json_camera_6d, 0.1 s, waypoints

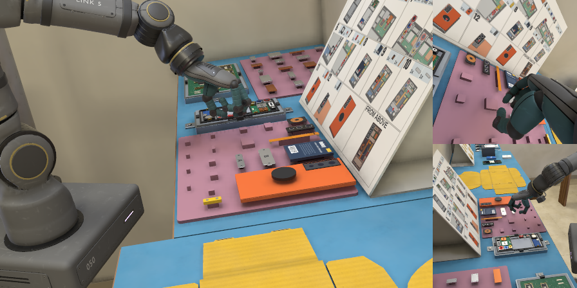R 25 -45 853, 22 91 35, 84 0 -54, 4, tips 14 27 90, 15 52 92, 5 37 62. Base. Camera 352, -14 -91 -39
{"arm": {"position": [0.025, -0.045, 0.853], "rotation": [0.489, -0.411, 0.769, 0.845, 0.005, -0.535], "gripper": 0.004, "thumb": [0.014, 0.027, 0.090], "index": [0.015, 0.052, 0.092], "middle": [0.005, 0.037, 0.062]}, "base": [0.000, 0.000, 0.000]}

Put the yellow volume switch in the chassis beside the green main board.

{"arm": {"position": [0.020, -0.031, 0.823], "rotation": [0.611, -0.392, 0.687, 0.764, 0.068, -0.641], "gripper": 0.004, "thumb": [0.014, 0.027, 0.090], "index": [0.015, 0.052, 0.092], "middle": [0.005, 0.037, 0.063]}, "base": [0.000, 0.000, 0.000]}
